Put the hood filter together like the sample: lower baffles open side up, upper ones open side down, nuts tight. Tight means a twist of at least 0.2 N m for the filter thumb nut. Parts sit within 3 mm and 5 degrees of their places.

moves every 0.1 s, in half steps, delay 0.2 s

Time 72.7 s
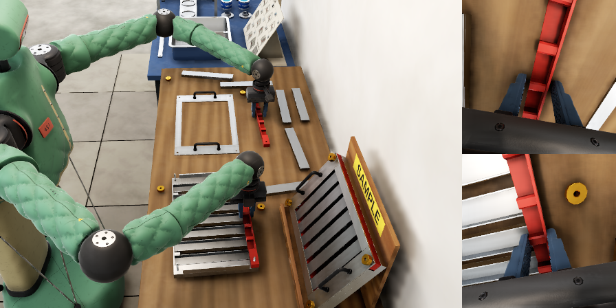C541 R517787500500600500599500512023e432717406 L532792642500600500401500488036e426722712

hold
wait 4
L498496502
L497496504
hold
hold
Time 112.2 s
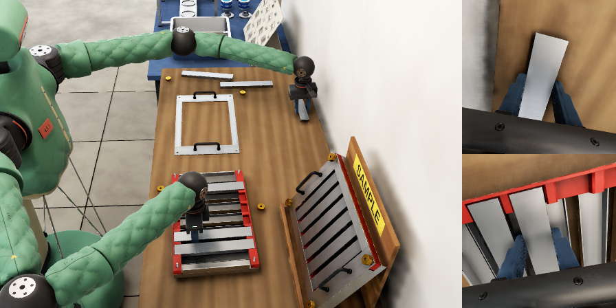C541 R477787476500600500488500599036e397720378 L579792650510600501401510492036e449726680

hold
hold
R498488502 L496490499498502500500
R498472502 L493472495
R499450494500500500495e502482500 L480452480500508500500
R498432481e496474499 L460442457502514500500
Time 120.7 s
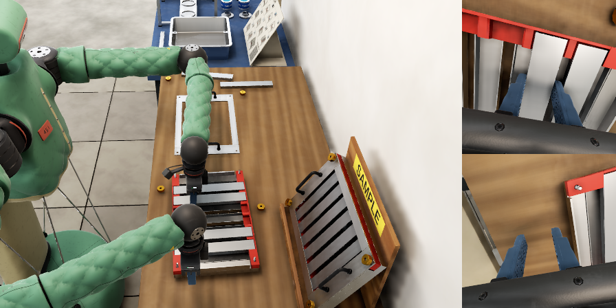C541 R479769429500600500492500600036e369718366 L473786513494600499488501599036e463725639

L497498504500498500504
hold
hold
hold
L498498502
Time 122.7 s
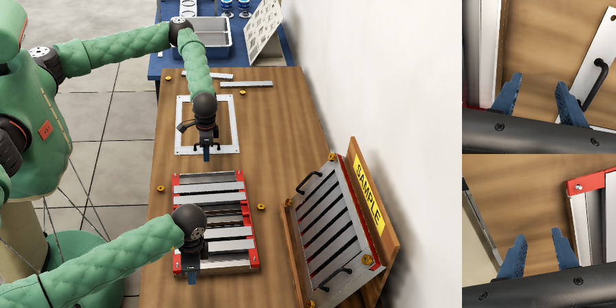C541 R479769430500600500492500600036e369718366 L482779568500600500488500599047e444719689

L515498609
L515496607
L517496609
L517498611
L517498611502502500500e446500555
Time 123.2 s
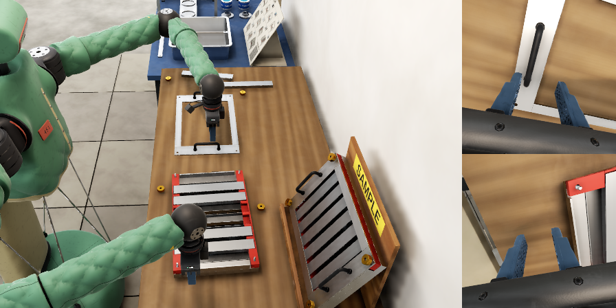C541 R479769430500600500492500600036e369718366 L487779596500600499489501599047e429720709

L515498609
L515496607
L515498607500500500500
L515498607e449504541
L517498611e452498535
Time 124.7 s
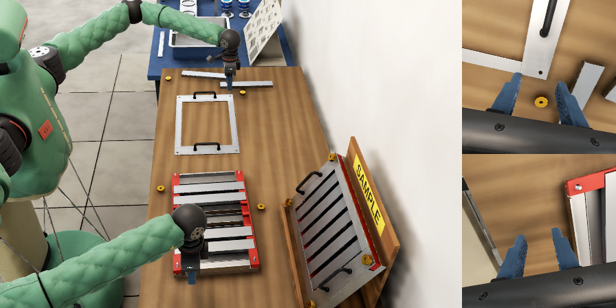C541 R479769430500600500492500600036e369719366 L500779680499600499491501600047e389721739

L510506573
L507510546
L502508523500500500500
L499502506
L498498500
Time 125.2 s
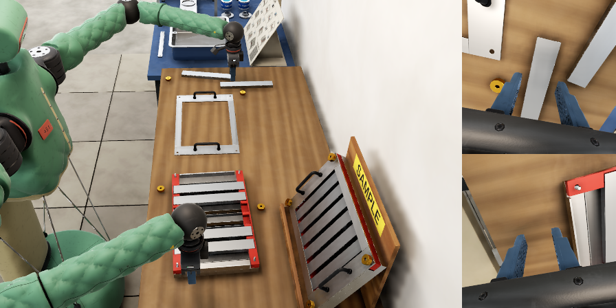C541 R479769430500600500492500600036e369719366 L504781699500600500492500600047e384723741

Le511494494
hold
hold
L508506502
L516516501
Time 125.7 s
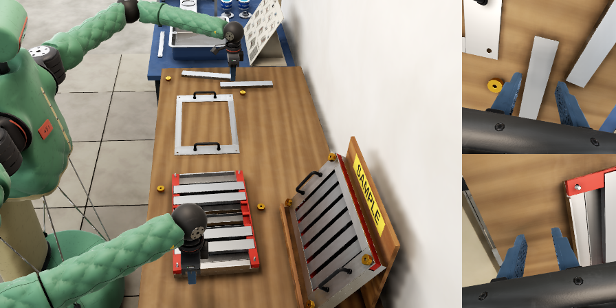C541 R479769430500600500492500600036e369718366 L504781699500600500492500600047e384722741

L514532501
L504544501
L498542500
L498530500
L498516500
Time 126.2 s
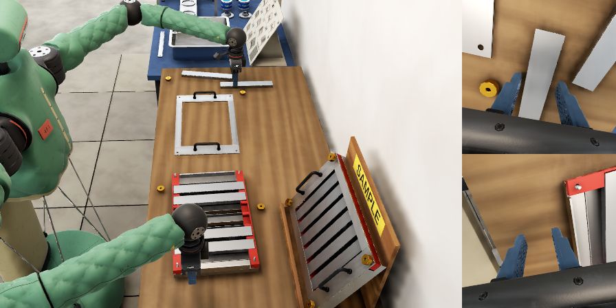C541 R479769430500600500492500600036e369718366 L506790700500600500492500600047e386725740

hold
hold
L498496500500498500480
hold
hold
hold
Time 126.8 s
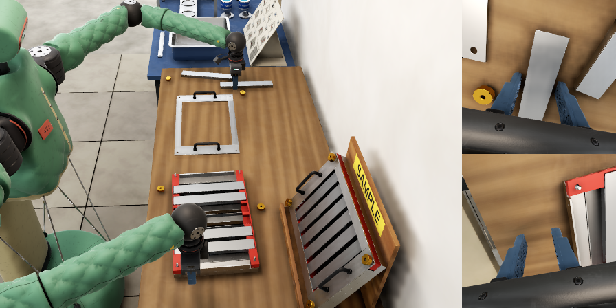C541 R479769430500600500492500600036e369718366 L506793700500600500491500600035e386726740

L498492500
L497476495
L496456487500500500490
L491440462
L487434434
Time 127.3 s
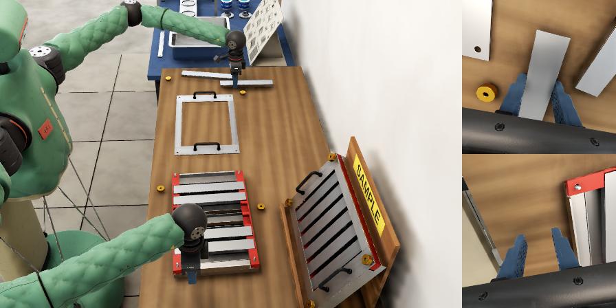C541 R479769430500600500492500600036e369718366 L506788699500600500491500600035e386725740

L483442411e532482484
L481458398e534484482
L481472392e543492478
Re515492505 L481480390e546496474
L479486388e551492471
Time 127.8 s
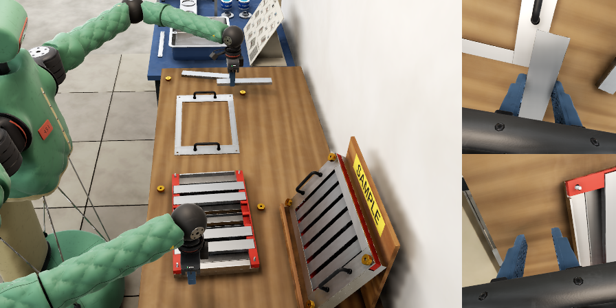C541 R479770430500600500492500600036e369719366 L503777679500600500491500600035e390721738

L479492388
L479490388
L479494388
L479498392500498500500
L479498390e562494457
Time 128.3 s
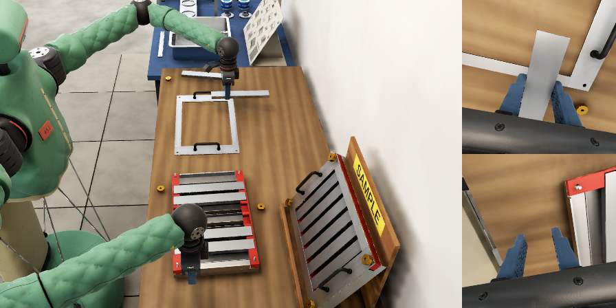C541 R479769430500600500492500600036e369718366 L497774646499600500491500600035e403719731

L479498388
L479496388
L479498392
L479496390e567500440
L480498394e566494436
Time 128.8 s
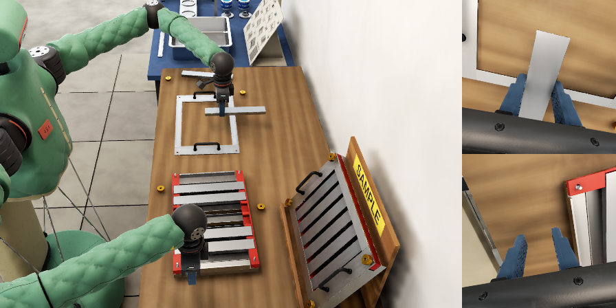C541 R479770429500600500492500600036e369718366 L492774616499600501490499600035e419718719

L479498390498500498500
L479498390
L479494388
L479496390
L479498390500498500500e562496414
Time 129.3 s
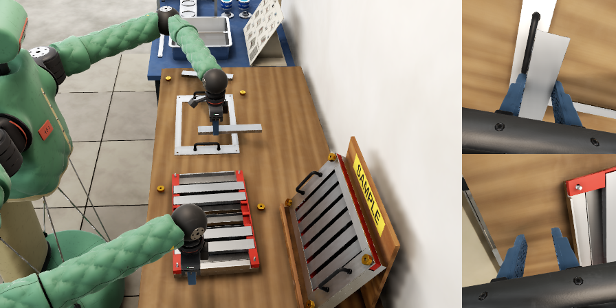C541 R479769429500600500492500600036e369718366 L488774590500600500490500600035e432717706

L479498392
L479496390
L479496390498500500500
L479496390
L479496392e544500401
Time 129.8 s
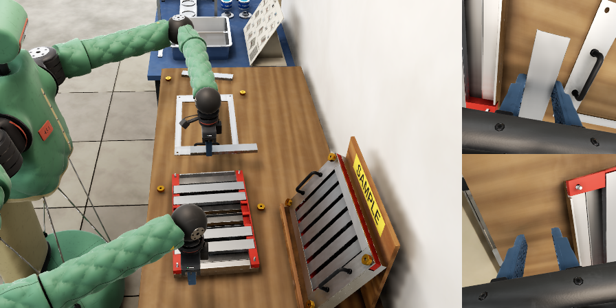C541 R479769429500600500492500600036e369718366 L483774560500600501489499599035e447716684

L479496390
L479496390
L479496392498500502500
L478500394
L478502394500498502500
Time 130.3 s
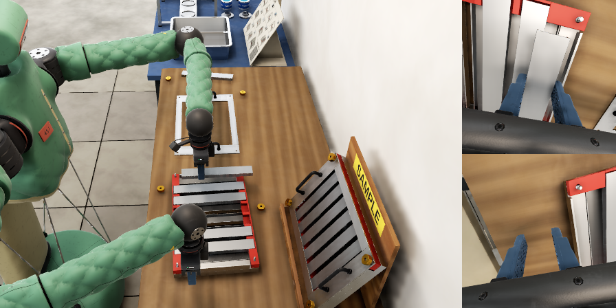C541 R479769429500600500492500600036e369719366 L478774530499600500489499599035e458715658

L478508396500498502500
L482514407497500504500
L486520436e510518431
Re510500502 L493520466498500502500
L496510491
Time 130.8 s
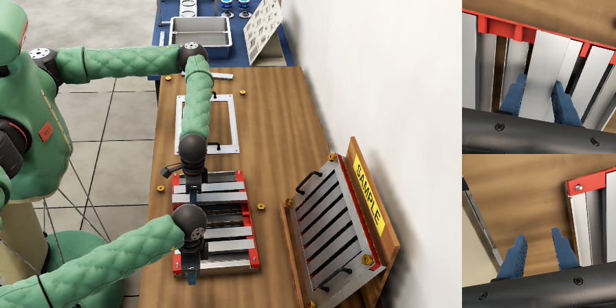C541 R479770429500600500492500600036e369718367 L473778502496600500489500599035e464719629

L496508499
hold
hold
hold
hold
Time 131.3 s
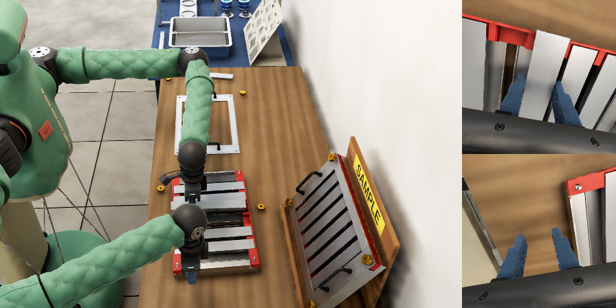C541 R479769430500600500492500600036e369718366 L473780500495600499488500599035e464720627

L503504505
L507510505500498500500
L509510506
L507506504
L504504503500500498500
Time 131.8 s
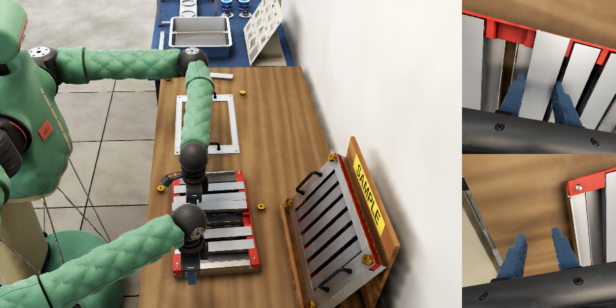C541 R479769430500600500492500600036e369718366 L474782501495600499487500599035e464721627

L500506502501500496500
L496508501501500494500
L496510501
L496510501501500496500
L498512502499500496500
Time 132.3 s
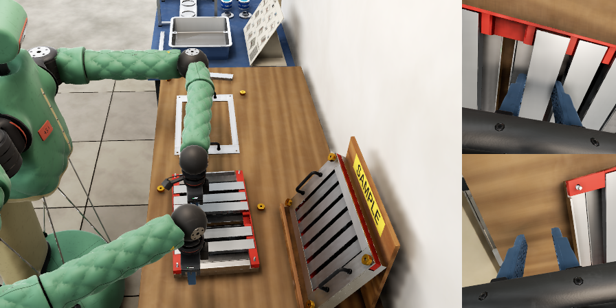C541 R479769429500600500492500600036e369718366 L475785501498600500487500599035e464722627

L498506502499500496500
L497500504500500498500
hold
hold
L500498502500500500514
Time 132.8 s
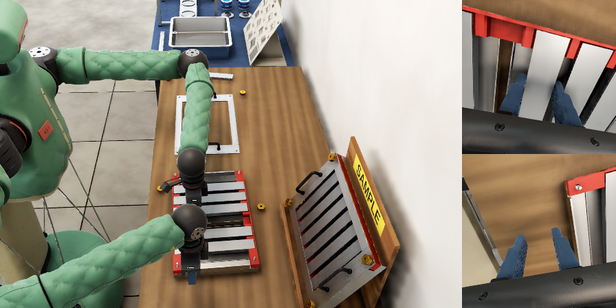C541 R479769430500600500492500600036e369718366 L475787501500600500487500599035e464722627

L500498502500500500505
L498496502
hold
hold
hold
L498494502
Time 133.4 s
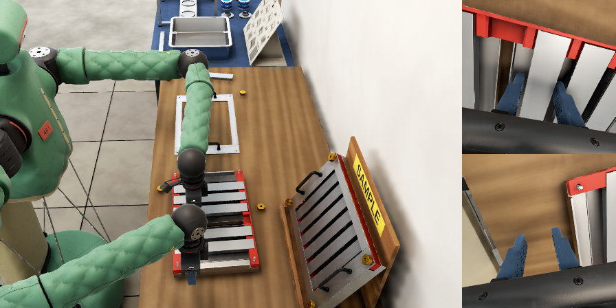C541 R479769429500600500492500600036e369718366 L475787501500600500487500599040e464722627

L498476502
L498458508500498500508
L502456543500484500500
L504466580500470500500
L505480607498460500500
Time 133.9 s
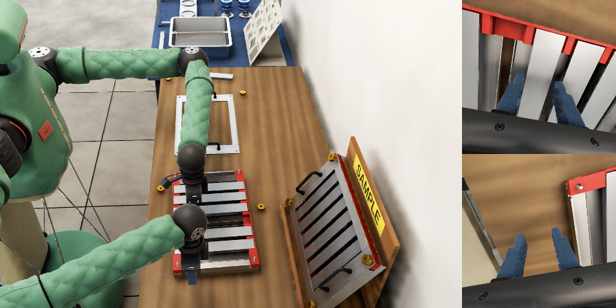C541 R479770429500600500492500600036e369718366 L475782502500600500486500599047e464720627

L504490611500458500500e483498596
L506496611500458500500e479498594
Re509500504 L506498611500458500500e475500593
L506498613500456500500e468500598
L504498613502456500500
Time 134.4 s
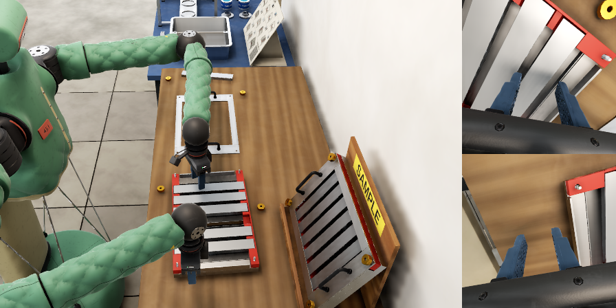C541 R479769430500600500492500600036e369717366 L477779533500600499448501585048e458717658

L506494613502456500500
L506498613500456502500
L506500615500456502500
L504498611500458500500
L504498611502458500500e449498580
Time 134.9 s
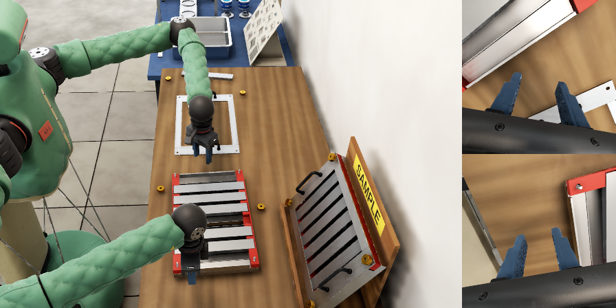C541 R479769430500600500492500600036e369719366 L479779563500600499418500557048e446717685

L506498613502458500500
L506496613500458500500
L506498613500456500500
L506498615500456500500
L504498611500458500500e439502561
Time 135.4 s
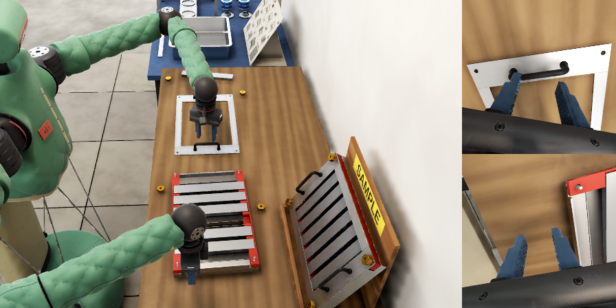C541 R479770430500600500492500600036e369718366 L481779590500600500403500525048e433717704

L506498613502456500500e437498559
L506496613502456500500
L506496611500458500500
L506496613500456500500
L506498613500456500500e438504543
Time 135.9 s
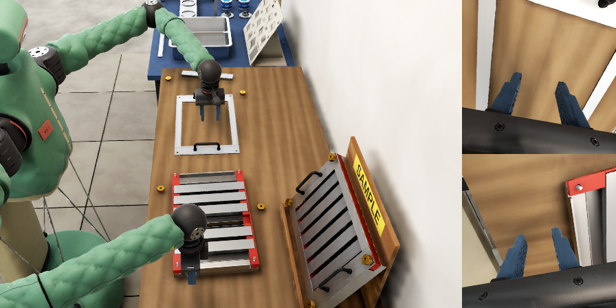C541 R479769430500600500492500600036e369719366 L483779622500600500402500481048e410718726

L508498616500456500500e439500539
L506498615500456500500
L504500615502456500500
L506498615502458500500
L506498613500458500500
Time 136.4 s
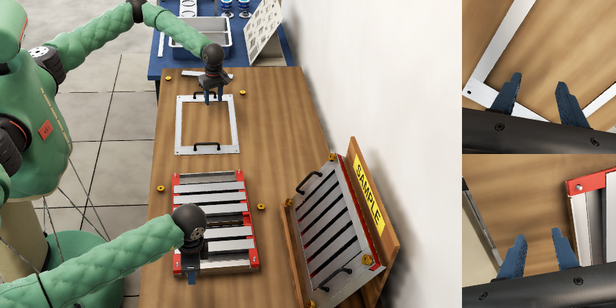C541 R479769430500600500492500600036e369719366 L485779652500600500417499444048e391719738

L506498613500456498500e453502521
L506498611502456498500e458496518
L506496611502458500500
L506498611500458500500
L507498609500458500500
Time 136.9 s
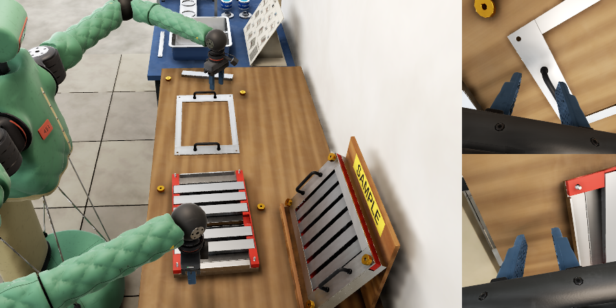C541 R479769430500600500492500600036e369719366 L487779682500600500445500416048e376720744

L504498611500458500500
L505498609502458500500
L504500601502460498500
L503506576502470498500e496500501
L500510549500480500500e504500499
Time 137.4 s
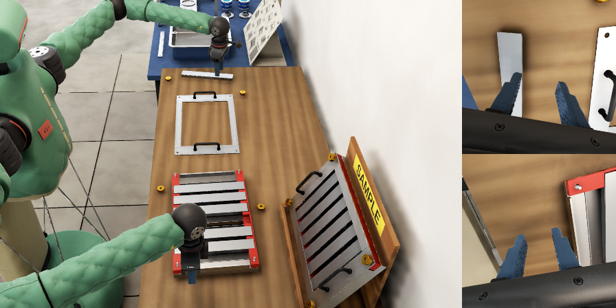C541 R479769430500600500492500600036e369719366 L489779708499600499478499403048e369722747

L502506523e507496497
L498502508e509500498
L498496498502500498500
hold
hold
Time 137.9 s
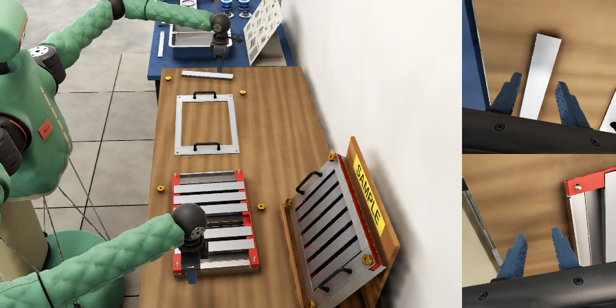C541 R479769430500600500492500600036e369718366 L489781717500600500490500400048e366722748

hold
hold
L498496498
hold
L498496498
L498496498
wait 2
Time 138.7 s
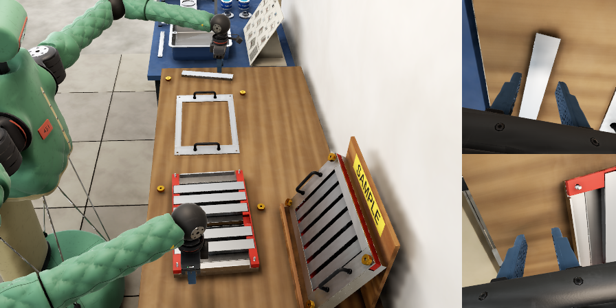C541 R479769430500600500492500600036e369718366 L489781717500600500490500400048e366722748

L492508500
L488520500
L490534500
L496542499
L498540500
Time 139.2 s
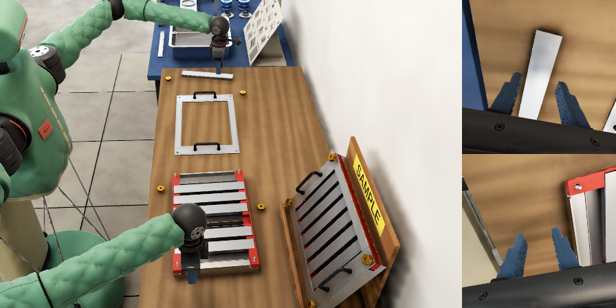C541 R479769430500600500492500600036e369718366 L488784717500600500490500400048e365722748

L498528500
L498514500
hold
hold
L498496498500500500479
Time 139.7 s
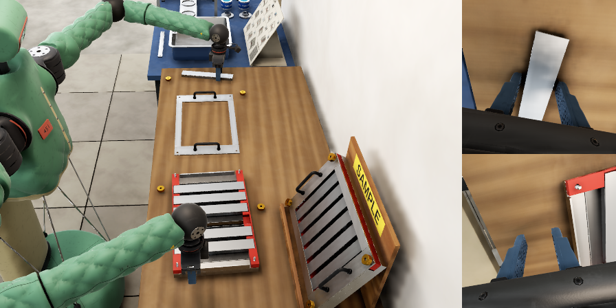C541 R479769430500600500492500600036e369718366 L488793717500600500490500400048e365724748

hold
L498496500
hold
L498494500
L497478493500502500500
L497458483500506500500
